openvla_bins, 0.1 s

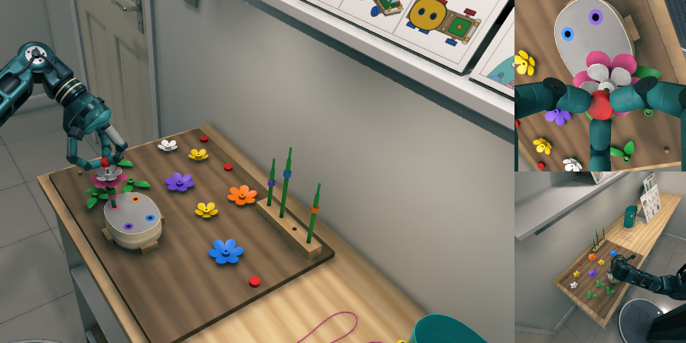R -323 -17 1036, 19 83 52, -90 -5 42, 19, tips 0 -17 136, 15 9 136, -16 9 136. Base. Camera 1634, 7 -79 -61

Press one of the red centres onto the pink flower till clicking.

127 129 128 128 128 128 7 128 128 128 128 128 128 128 128 128 128 128 128
